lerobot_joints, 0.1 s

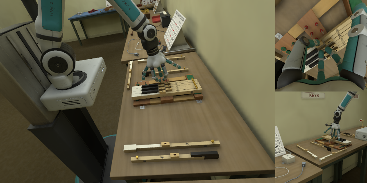R joints -19 16 131 -9 23 118, 470 129 93, 18 0 -98, -1 -100 0, 25, tips 0 -21 146, 105 -34 136, 12 17 146, -12 17 146, -100 -32 139. Torso joints 688. Base. Camera 426 -535 537, -12 78 -61, 98 1 -17
{"j1.pos": -19.4, "j2.pos": 16.4, "j3.pos": 131.3, "j4.pos": -8.8, "j5.pos": 22.6, "j6.pos": 117.9, "grip.pos": 16, "thumb_x.pos": 0.0, "thumb_y.pos": -20.7, "thumb_z.pos": 145.9, "index_x.pos": 105.1, "index_y.pos": -34.4, "index_z.pos": 135.7, "middle_x.pos": 11.8, "middle_y.pos": 16.5, "middle_z.pos": 145.9, "ring_x.pos": -11.9, "ring_y.pos": 16.7, "ring_z.pos": 145.9, "little_x.pos": -99.8, "little_y.pos": -32.5, "little_z.pos": 138.7, "t1.pos": 687.5, "forward.pos": 0.0, "left.pos": 0.0, "turn_left.pos": 0.0}

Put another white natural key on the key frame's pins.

{"j1.pos": -23.4, "j2.pos": 17.7, "j3.pos": 127.9, "j4.pos": -7.9, "j5.pos": 26.3, "j6.pos": 121.6, "grip.pos": 16, "thumb_x.pos": 0.0, "thumb_y.pos": -20.9, "thumb_z.pos": 146.2, "index_x.pos": 112.1, "index_y.pos": -36.4, "index_z.pos": 129.7, "middle_x.pos": 12.0, "middle_y.pos": 17.1, "middle_z.pos": 146.6, "ring_x.pos": -12.1, "ring_y.pos": 17.1, "ring_z.pos": 146.0, "little_x.pos": -108.8, "little_y.pos": -35.5, "little_z.pos": 132.7, "t1.pos": 687.5, "forward.pos": 0.0, "left.pos": -0.2, "turn_left.pos": 0.0}
